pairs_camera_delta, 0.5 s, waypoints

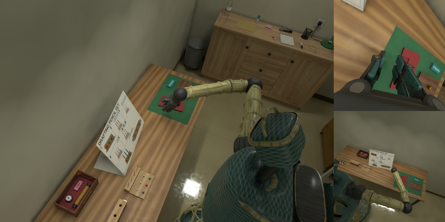R 0 -25 1656, -35 33 87, 21 -88 42, 29. Base. Camera 1315, 13 -66 -74

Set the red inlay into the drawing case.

position x=+58 y=-82 z=+105 rotation rx=+1.6 ry=+4.4 rz=+5.8 | base forward=+0 left=+0 turn_left=+0.0
